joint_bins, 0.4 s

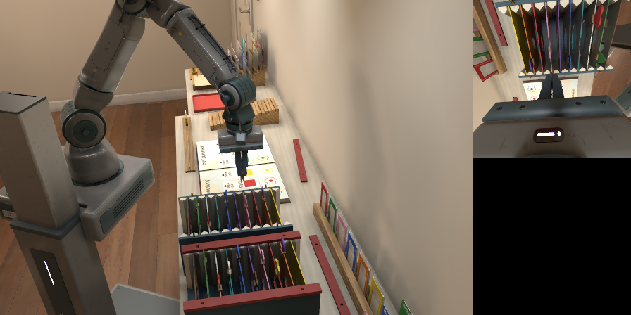R joints 47 30 -48 113 29 50 43, 100 -452 212, 0 0 -100, -45 89 0, 2. Torso joints 588. Base. Camera -811 -805 847, 79 32 -52, 34 -94 -5

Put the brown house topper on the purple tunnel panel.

168 139 127 113 135 136 89 0 128 128 128 128
